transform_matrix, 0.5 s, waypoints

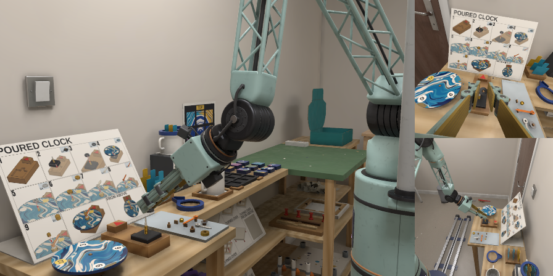R 518 532 922, 78 2 -62, 4 -100 1, 23. Camera -109 1240 1212, 54 -83 -14, -84 -54 -1
matrix: 0.623 0.041 0.781 0.518 0.035 -0.999 0.024 0.532 0.781 0.012 -0.624 0.922; gripper: 0.023

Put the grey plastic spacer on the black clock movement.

matrix: 0.618 0.085 0.782 0.521 0.051 -0.996 0.069 0.539 0.785 -0.003 -0.620 0.916; gripper: 0.014
